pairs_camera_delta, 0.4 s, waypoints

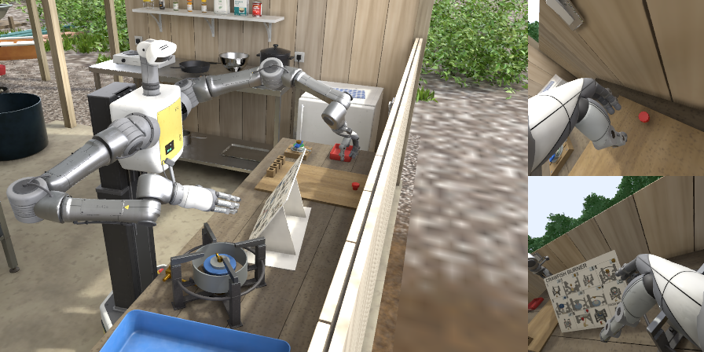R -140 67 1378, 37 11 92, 89 23 -39, 104, tips 9 -10 133, 25 113 135, 7 113 135, -11 113 131. L 360 -84 1885, -4 89 45, -76 26 -59, 46, tips 14 -20 134, 26 -81 136, 7 -82 135, -11 -43 71. Base. Camera 933, 3 -89 -45

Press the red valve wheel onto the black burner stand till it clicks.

R: position x=+0 y=+0 z=+0 rotation rx=+0.0 ry=-0.1 rz=+0.0 grip=-1 thumb thumb_x=+0 thumb_y=+0 thumb_z=+0 index index_x=+0 index_y=+0 index_z=+0 middle middle_x=+0 middle_y=+0 middle_z=+0 ring ring_x=+0 ring_y=+0 ring_z=+0 | L: position x=+48 y=+84 z=+40 rotation rx=-0.7 ry=+15.3 rz=+6.8 grip=+1 thumb thumb_x=+0 thumb_y=+1 thumb_z=+0 index index_x=+0 index_y=+0 index_z=+0 middle middle_x=-1 middle_y=+0 middle_z=+0 ring ring_x=+0 ring_y=+0 ring_z=+0 | base forward=+0 left=+0 turn_left=+0.0
